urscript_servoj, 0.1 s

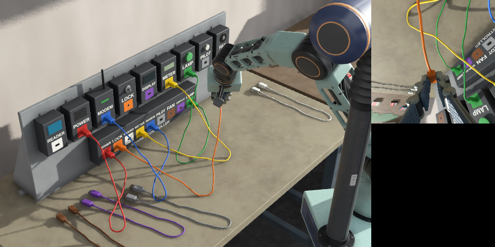R joints -93 30 -56 108 -4 30 54, 488 327 196, 58 -4 -82, 9 100 1, 15. Torso joints 369. Base. Camera -1042 616 1209, 81 -9 -58, -12 -99 0
servoj([-1.6174, 0.5215, -0.9727, 1.8849, -0.0746, 0.5269, 0.9502])
rq_move(228)
set_torso([0.369])
set_base([0.000, 0.000, 0.0000])

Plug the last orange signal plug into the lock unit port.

servoj([-1.5992, 0.4984, -0.8889, 1.8503, -0.0833, 0.5029, 0.8609])
rq_move(255)
set_base([0.000, 0.000, -0.0002])
